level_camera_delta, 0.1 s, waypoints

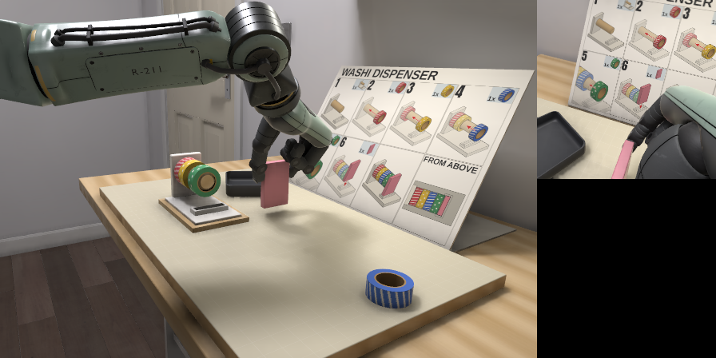R 19 170 669, -26 88 39, 84 0 54, 28, tips 19 23 149, 20 86 150, 8 54 76, -14 51 67. Camera 263, 1 27 96, 100 -3 0

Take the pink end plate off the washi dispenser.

R501511501500501499484t502520496i503480495m500500500r500500500
